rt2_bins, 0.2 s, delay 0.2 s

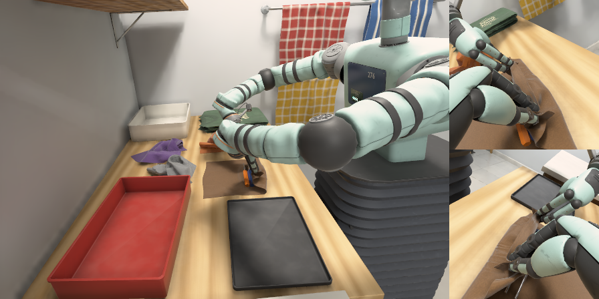R 424 -125 844, -38 1 -92, 1 100 0, 0, tips 13 34 105, 19 41 105, 5 42 106. L 427 -1 844, -39 0 -92, 2 100 0, 0, tips 11 -33 106, 18 -41 105, 4 -43 106. Base. Camera 551 714 1258, -4 -90 -43, -100 7 -5

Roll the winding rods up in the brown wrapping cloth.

0 133 127 124 128 138 128 255 128 128 128 128 128 128 128 128 128 134 128 124 129 136 127 255 128 128 128 128 128 128 128 128 128 128 128 128
